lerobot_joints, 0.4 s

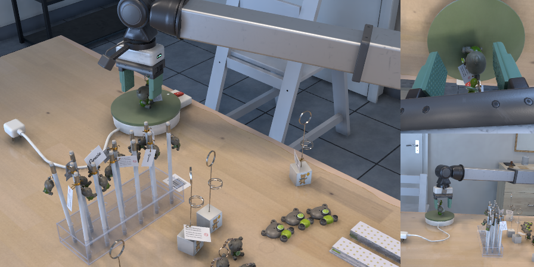R joints -72 95 341 337 4 -94 101, 299 1163 100, -5 3 -100, 47 88 1, 62. Camera -882 1018 748, 84 1 -55, 0 -100 -2
{"j1.pos": -72.3, "j2.pos": 95.5, "j3.pos": 341.2, "j4.pos": 336.6, "j5.pos": 3.6, "j6.pos": -94.4, "j7.pos": 100.7, "grip.pos": 66}

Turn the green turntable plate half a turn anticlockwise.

{"j1.pos": -76.2, "j2.pos": 94.5, "j3.pos": 355.5, "j4.pos": 351.0, "j5.pos": -14.8, "j6.pos": -97.7, "j7.pos": 102.7, "grip.pos": 24}
